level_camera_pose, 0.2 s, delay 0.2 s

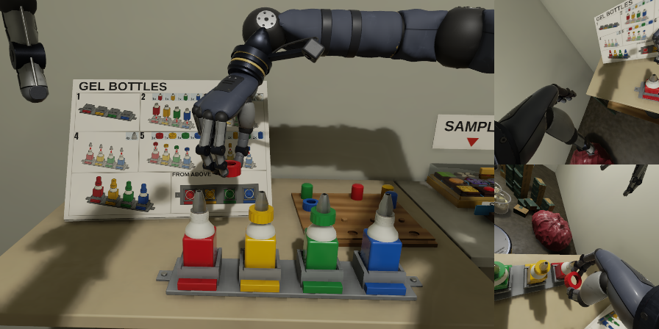R -25 181 558, 0 100 0, -62 0 -78, 28, tips 15 25 124, 24 69 125, 6 67 125, -10 43 56, -22 42 51. L -179 28 285, 0 100 0, 75 0 -66, 96, tips 15 12 123, 21 -106 124, 4 -106 125, -13 -107 122, -28 -104 102. Base. Camera 351, 1 31 95, 100 -2 0
R494545389500600500438500422028t500500500i500500500m500500500r500500500l500500500 L455507321500600500575500434096t500500500i500500500m500500500r500500500l500500500 B500500500

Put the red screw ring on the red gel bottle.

R486542380500600499463500407013t501516496i499491498m500491497r500499500
